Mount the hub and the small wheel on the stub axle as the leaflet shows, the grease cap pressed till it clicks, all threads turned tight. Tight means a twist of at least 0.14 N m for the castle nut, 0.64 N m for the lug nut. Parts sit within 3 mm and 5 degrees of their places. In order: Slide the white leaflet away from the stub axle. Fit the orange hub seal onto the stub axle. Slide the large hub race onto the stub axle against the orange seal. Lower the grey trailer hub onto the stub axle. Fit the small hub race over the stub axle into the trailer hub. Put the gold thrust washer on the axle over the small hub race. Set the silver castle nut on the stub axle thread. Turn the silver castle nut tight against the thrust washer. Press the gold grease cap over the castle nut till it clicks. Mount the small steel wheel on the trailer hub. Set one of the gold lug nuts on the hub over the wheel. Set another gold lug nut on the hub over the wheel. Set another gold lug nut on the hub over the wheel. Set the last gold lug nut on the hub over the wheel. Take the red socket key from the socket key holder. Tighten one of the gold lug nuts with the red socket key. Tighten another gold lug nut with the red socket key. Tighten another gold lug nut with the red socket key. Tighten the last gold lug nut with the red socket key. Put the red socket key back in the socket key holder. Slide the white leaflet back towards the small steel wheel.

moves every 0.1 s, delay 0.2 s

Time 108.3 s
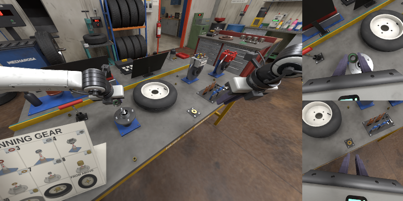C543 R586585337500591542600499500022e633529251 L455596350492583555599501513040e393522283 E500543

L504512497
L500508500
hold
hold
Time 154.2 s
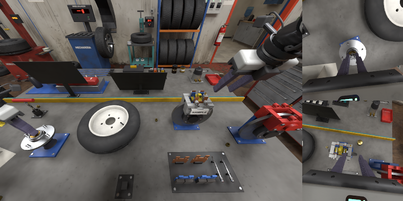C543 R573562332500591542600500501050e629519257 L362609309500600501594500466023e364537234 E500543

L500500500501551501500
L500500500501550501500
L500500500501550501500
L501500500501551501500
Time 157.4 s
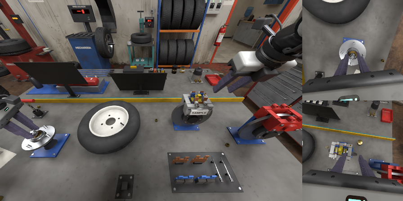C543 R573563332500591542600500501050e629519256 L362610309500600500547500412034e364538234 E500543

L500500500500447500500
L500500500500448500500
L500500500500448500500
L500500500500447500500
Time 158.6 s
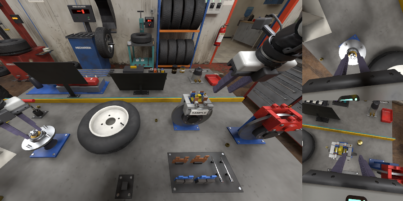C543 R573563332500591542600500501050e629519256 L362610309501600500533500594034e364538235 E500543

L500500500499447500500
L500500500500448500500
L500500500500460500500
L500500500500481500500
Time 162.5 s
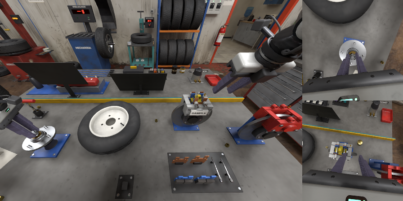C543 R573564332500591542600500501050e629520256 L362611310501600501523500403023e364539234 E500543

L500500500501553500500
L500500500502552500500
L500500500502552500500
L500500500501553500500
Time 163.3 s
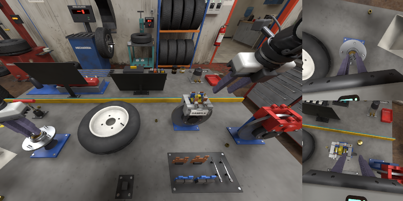C543 R573564332500591542600500501050e629520256 L362611310501600500403501476023e364540234 E500543

hold
L500500500501500500511
hold
hold
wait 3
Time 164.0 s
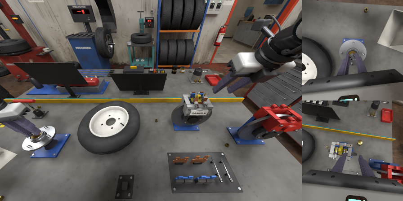C543 R573564332500591542600500501050e629520256 L362611310501600500402501478023e364540234 E500543

L500500500500496500500
L500500500500477500500
L500499500500457500500
L500500500500449500500
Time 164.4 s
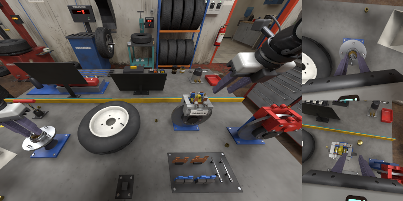C543 R573564332500591542600500501050e629520256 L362611310501600501403501476034e364539234 E500543

L500500500500448500500
L500500500500448499500
L500500500500447499500
L500500500499447500500
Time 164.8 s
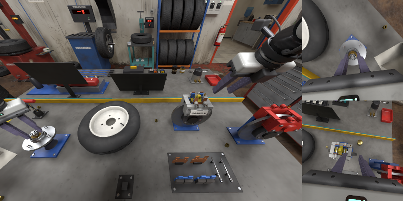C543 R573564332500591542600500501050e629520256 L362611310500600501451501413034e364540234 E500543

L500500500499447500500
L500500500500447500500
L500500500500448500500
L500500500500448500500
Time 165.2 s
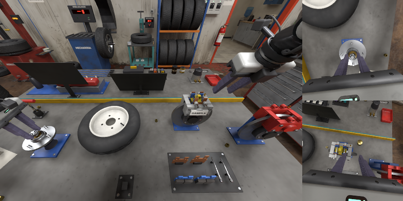C543 R573564332500591542600500501050e629520256 L362611310500600500519500402034e364540234 E500543

L500500500500447500500
L500500500500447500500
L500500500500447500500
L500500500499447500500
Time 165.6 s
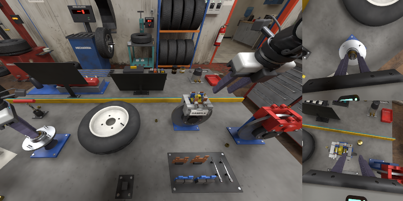C543 R573564332500591542600500501050e629520256 L362611309500600500589500455034e364540235 E500543

L500500500499448500500
L501500500500448500500
L501500500500447500500
L500500500500447500500
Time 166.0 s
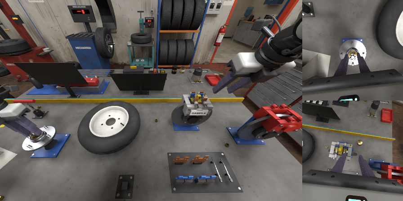C543 R573564332500591542600500501050e629520256 L362611309500600499595500533034e364541235 E500543

L500500500500448500500e499497499
L500500500500448500500
L500500500500447500500
L500501500499447500500
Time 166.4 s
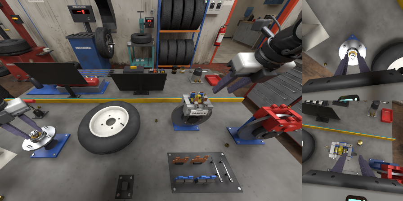C543 R573564332500591542600500501050e629520256 L362611309501600499551500586034e364541235 E500543

L500500500499447500500
L500500500500447500500
L500500500500451500500
L500500500500470500500
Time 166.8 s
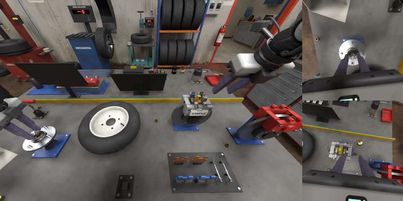C543 R573564332500591542600500501050e629520256 L362612309501600499473501596034e364541235 E500543

L500500501500490500500
hold
L500500500500500500466
hold
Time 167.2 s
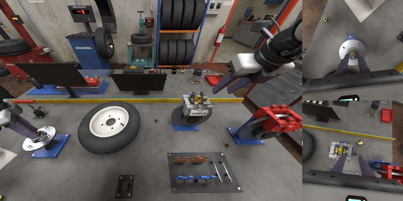C543 R573564332500591542600500501050e629520256 L362612310501600500432501573034e364541234 E500543

hold
hold
hold
hold
hold
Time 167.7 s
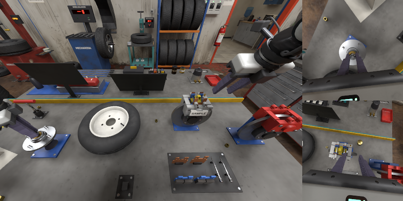C543 R573564332500591542600500501050e629520256 L362612310501600500432501573023e364541234 E500543

hold
L500500500500523500500
L500500500500545500500
L500500500500552500500
L500500500501552500500
L500500500501552500500
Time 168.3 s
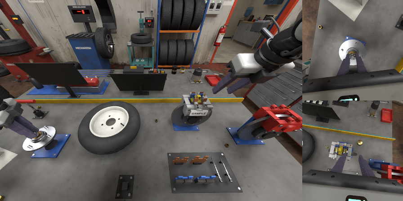C543 R573564332500591542600500501050e629520256 L362612310501600500460501592023e364541235 E500543

L500500500501553500500
L500500500501553500500
L500500500501553500500
L500500500502553500500
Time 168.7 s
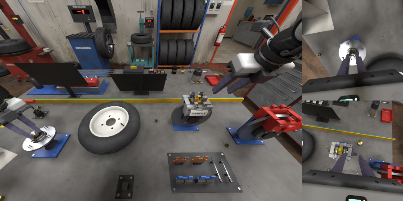C543 R573564332500591542600500501050e629520256 L362612310501600499538500593023e364541235 E500543

L500500500502553500500
L500500500502552500500
L500500500501552500500
L500500500501553500500
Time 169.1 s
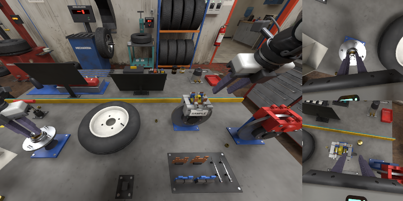C543 R573564332500591542600500501050e629520256 L362612310500600499596500527023e364541235 E500543

L500500500501553500500
L500500500501553500500
L500500500502553499500
L500500500502552499500
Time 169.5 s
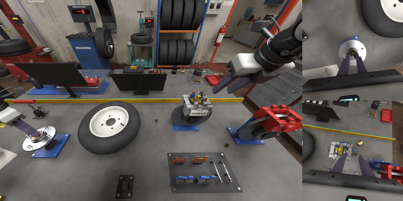C543 R573564332500591542600500501050e629520256 L362612310500600500586500449023e364541234 E500543

L500500500501552500500
L500500500501553500500
L500500500501553500500
L500500500501553500500
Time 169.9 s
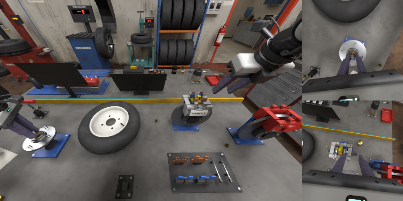C543 R573564332500591542600500501050e629520256 L362612310501600501524500403023e364541234 E500543

L500500500501553500500
L500500500502553500500
L500500500502552500500
L500500500502552500500
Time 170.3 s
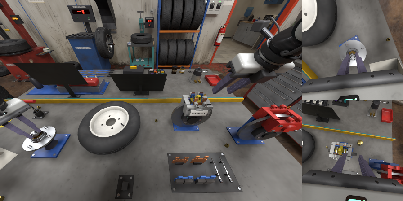C543 R573564332500591542600500501050e629520256 L362612310501600500455500411023e364542235 E500543

L501500500501549500500e499496498
L501500500501531500500
L500500500501511499500
hold
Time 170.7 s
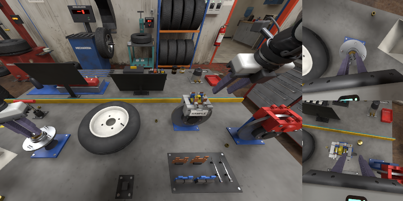C543 R573565332500591542600500501050e630520256 L362613310501600500404501474023e364541234 E500543

hold
L501500500501500499511
hold
hold
hold
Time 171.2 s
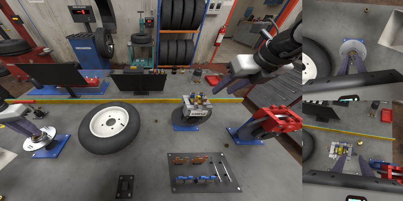C543 R573565332500591542600500501050e630520256 L362613310501600500403501478023e364541234 E500543

L500500500500496500500
L499500500500477500500
L500500501500458500500
L500500500500449500500
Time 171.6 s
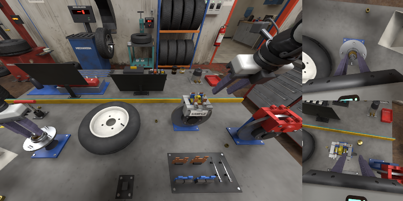C543 R573565332500591542600500501050e630520256 L362613310502600500404502471034e364541234 E500543

L500500500499447500500
L499499500499447500500
L500500500499448500500
L500500500500448500500
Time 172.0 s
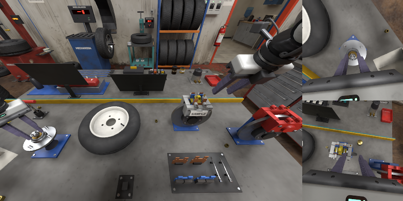C543 R573565332500591542600500501050e629520256 L362612310501600501461501408034e364542234 E500543

L500500500500447500500
L500500500499447500500
L500500500499447500500
L500500500500447500500
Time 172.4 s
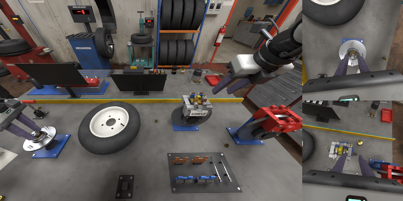C543 R573565332500591542600500501050e629520256 L362612310500600500529500404034e364542234 E500543

L500500499500448500500
L500500499499448500500
L500500500499447500500
L500500501499447500500
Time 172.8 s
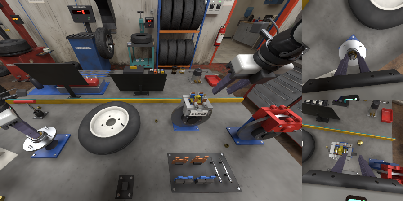C543 R573565332500591542600500501050e629520256 L362613309500600499593499464034e364542235 E500543

L500500500500447500500
L500500500500447500500
Re499500500 L500500500499448500500e500496500
L500500500499448500500
